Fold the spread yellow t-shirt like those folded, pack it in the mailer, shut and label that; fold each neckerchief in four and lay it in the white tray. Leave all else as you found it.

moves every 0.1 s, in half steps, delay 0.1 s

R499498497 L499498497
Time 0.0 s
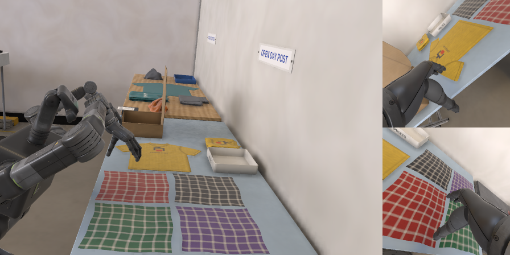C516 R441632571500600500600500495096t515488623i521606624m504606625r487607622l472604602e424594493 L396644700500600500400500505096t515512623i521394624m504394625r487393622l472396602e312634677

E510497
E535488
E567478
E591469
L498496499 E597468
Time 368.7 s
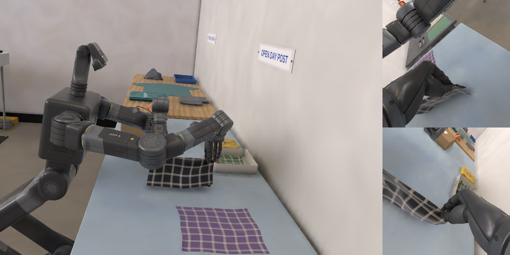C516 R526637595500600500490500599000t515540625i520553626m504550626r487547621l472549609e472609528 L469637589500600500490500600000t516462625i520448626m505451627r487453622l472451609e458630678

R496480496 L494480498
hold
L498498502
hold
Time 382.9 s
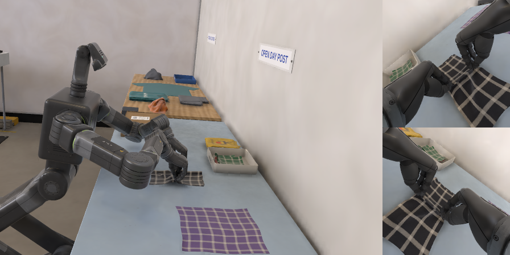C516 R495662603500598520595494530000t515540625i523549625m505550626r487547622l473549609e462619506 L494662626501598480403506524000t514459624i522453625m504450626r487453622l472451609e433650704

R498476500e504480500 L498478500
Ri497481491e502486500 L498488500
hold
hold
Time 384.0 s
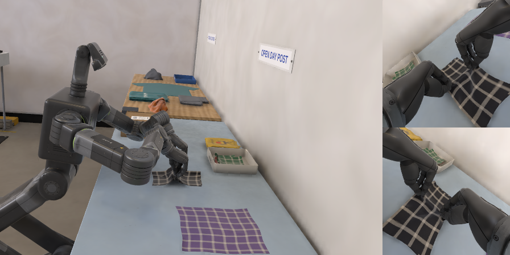C516 R495658603500598520595494530000t514541624i522550626m504551626r487547622l473549609e463615506 L494658627501598480403506524000t514459624i521452625m504449626r487453622l472451609e435648704

Lt503484494i499510496m501506497
Lt503481492i498512495
Lt503483494i498510496
Lt503486494i499509496m500505497
Lt504484494i501510496m500506497
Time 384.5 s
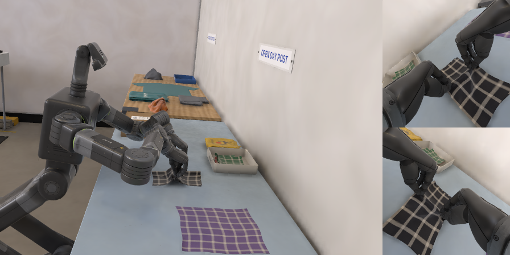C516 R495658603500598520595494530000t514541624i522550626m504551626r487547622l473549609e463615506 L494658627501598480403506524000t513459624i520452625m504449626r487453622l472451609e434648704

Lt503486494i500509496m500505497
Lt503485495
Li498507497
hold
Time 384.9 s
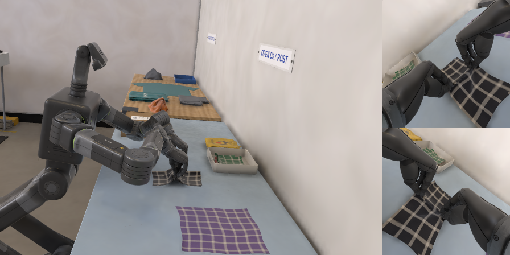C516 R495658603500598520595494530000t514541624i522550626m504551626r487547622l473549609e463615506 L494658627501598480403506524000t513458624i523454624m504449626r487453622l472451609e434648704

Lt503486495
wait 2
R500480498 L500480500
R500462498500498498500 L500462500500498498500
R500440498500496498500 L500440500500496496500t503485494m501506497
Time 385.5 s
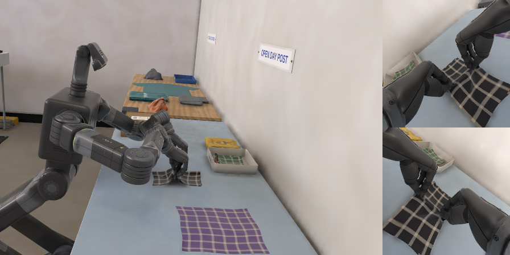C516 R495656603500598521595493530000t514541624i522550626m504551626r487547622l473549609e463615506 L494656627501598480403506524000t513457624i522453625m503449626r487453622l472451609e435648704

R502432498498494498500 L498432500500494496500t503487495
R506428498498494496500 L500428500500494498500
R508432499500494496500 L500432500500494498500
R508434499500494496500 L502434500502494496500t503484494i497510496
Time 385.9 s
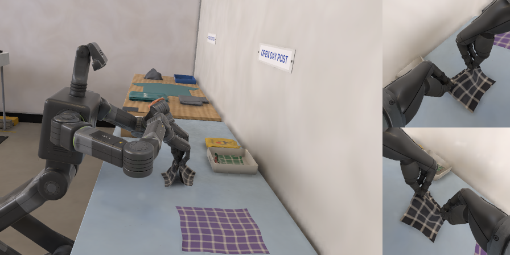C516 R496644602502598520594492533000t514541624i522550626m504551626r487547622l473549609e463609506 L495644627504598480402508520000t513457624i522452625m504449626r487453622l472451609e440642702

R510440497500496496500e500468500 L504440498502496494500t503487495i498508496
R518444499501498492500e500468500 L512442499501498492500
R528446500501498490500 L522446500501498490500t504484493i499511495
R540450501501498490500 L536450503501500490500t504481492i498512495m501507497
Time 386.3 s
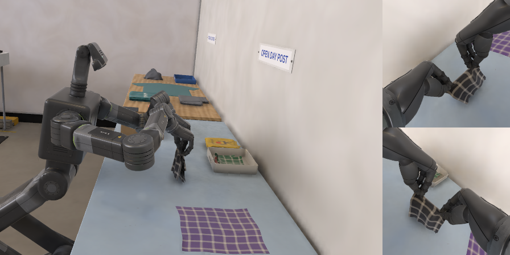C516 R500632602505598521593488536000t514541624i522550626m504551626r487547622l473549609e463602506 L497632626509598481402512517000t513457624i522452625m504449626r487453622l472451609e446636699

R548452500501500490500 L548454502501500490500t503487495i498509496m500506497
R558456500501500488500 L560456503501500490500t503485494i497510496
R560460501501500488500 L564460501501500488500t504482492i497511495m500508496
R552470500501502490500 L554470502501500490500t505479491i498514494m501508496
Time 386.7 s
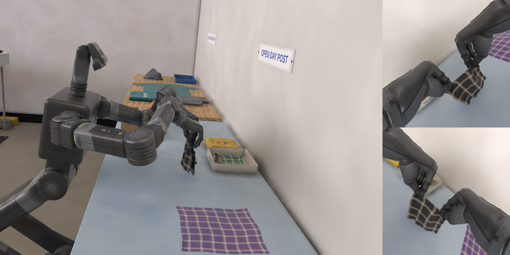C516 R510623603512597521591481536000t514541624i522550626m504551626r487547622l473549609e464599507 L508623627515597482403518517000t513457623i521451625m503449626r487453622l472451609e450630697

R538478501 L540480501501500492500t505476489i497515493m502509495
R520488502500500496500 L522488502t505475487i495514493m502510495
Lt506475486m501511494
Lt505482492i497511495m500509496
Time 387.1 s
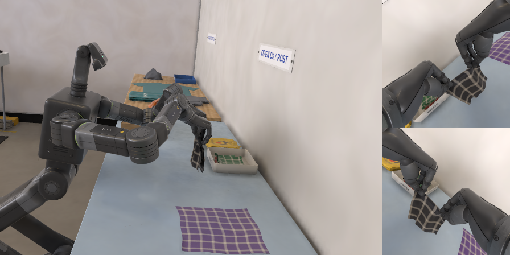C516 R518620603515596521591478536000t514541624i522550626m504551626r487547622l473549609e465598510 L515620627519596482404522518000t513453622i522454624m504448627r487453622l472451609e452627694

Lt504491497i498507497m501507497
Lt504492497i498506497m502506497
hold
hold
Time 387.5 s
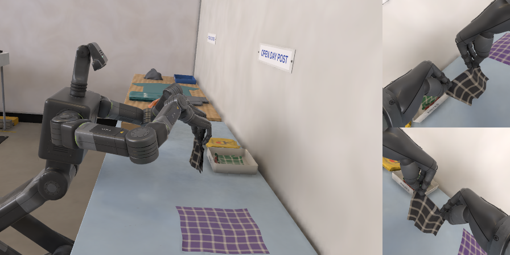C516 R518620603515596522591477536000t514541624i522550626m504551626r487547622l473549609e465598510 L515620627519596482404523518000t512453622i522454624m503449627r487453622l472451609e452627694

Lm501506497
Rt505532484 Lt505489496i498506498
Lt505486494i498507497m501506497
Lt506483493i498509496m501507496
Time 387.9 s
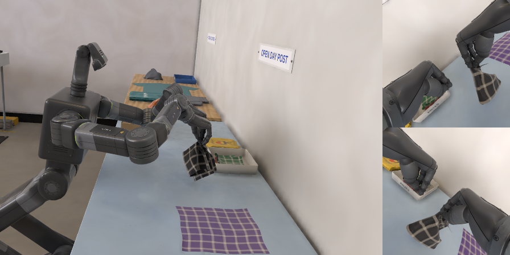C516 R518620603515596522591477536000t514541624i522550625m504551626r487547622l473549609e465598510 L515620627519596482404523517000t511453622i521455624m504449626r487453622l472451609e452627695

Lt504498500i500499500m501503498r500496500l500496500
Lt504497500
Lt504497499
Lt504499499i500499500
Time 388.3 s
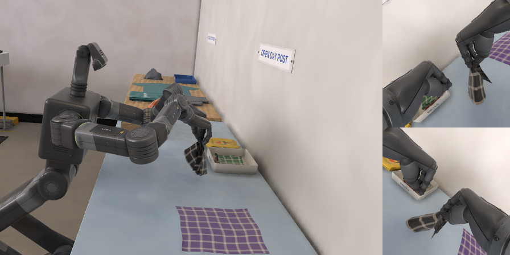C516 R518620603515596522591477536000t514541624i522550625m504551626r487547622l473549609e465598510 L515620627519596482404523518000t511454623i521454624m504448627r487450622l472447609e452627695

Lt503502500i501497501m500503498
Lt503503500i501496501m500502498
hold
Lt502501500i501496501m500502499
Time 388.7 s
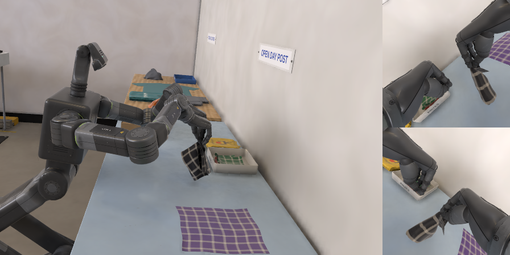C516 R518620603515596522591477536000t514541624i522550625m504551626r487547622l473549609e465598510 L515620627519596482404523518000t511455622i521454624m504448626r487449622l472447609e452627695

Li502496501
hold
Lm500501499
Lt501501500
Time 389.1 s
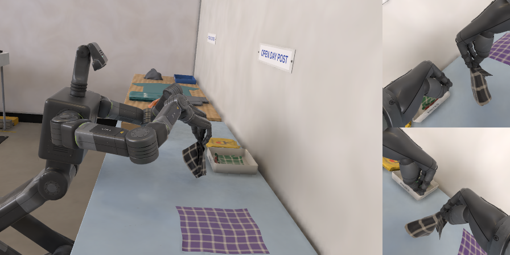C516 R518620603515596522591477536000t514541624i522550625m504551626r487547622l473549609e465598510 L515620627519596482404523518000t511455622i522455624m503448626r487449622l472447609e452627694

Li502495502
Lt501502500m500501500
hold
hold
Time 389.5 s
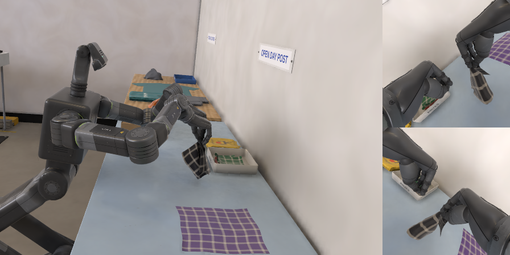C516 R518620603515596522591477536000t514541624i522550625m504551626r487547622l473549609e465598510 L515620627519596482404523518000t512455621i524451625m503448626r487449622l472447609e452627694

hold
hold
Lt499500501m500501499
hold
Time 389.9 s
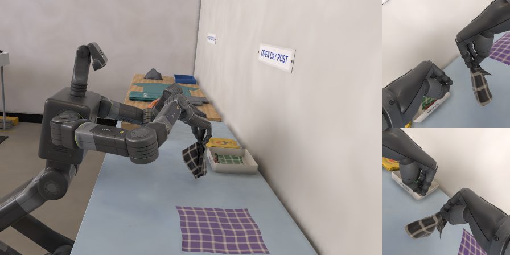C516 R518620603515596522591477536000t514541624i522550625m504551626r487547622l473549609e465598510 L515620627519596482404523518000t513456621i524450626m503448626r487449622l472447609e452627694

Li499500500
hold
hold
Li500501499
